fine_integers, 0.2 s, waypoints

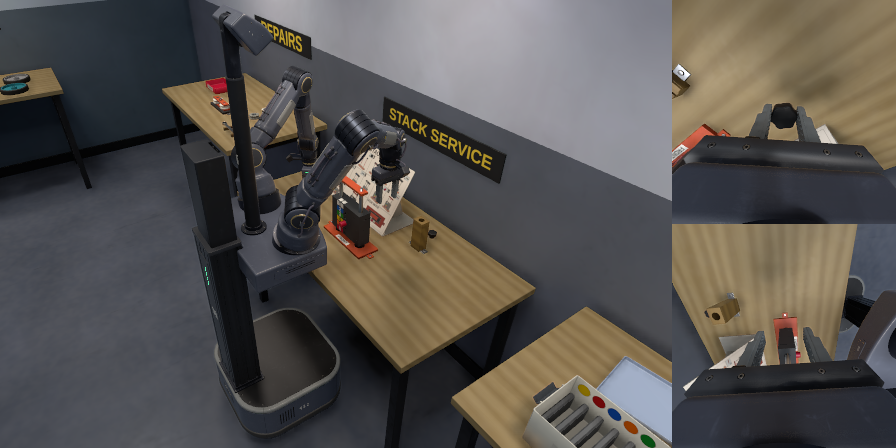R 388 -210 1041, -1 1 -100, -100 -1 1, 54. L 388 330 810, 0 0 -100, 66 75 0, 34. Base. Camera -499 -1262 1897, 44 68 -58, 84 -54 0
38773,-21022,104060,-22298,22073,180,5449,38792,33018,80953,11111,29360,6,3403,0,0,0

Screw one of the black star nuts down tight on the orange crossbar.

38794,-21046,104054,-22294,22071,178,5449,38749,29477,85244,9938,29786,-1,2822,-1,5,0
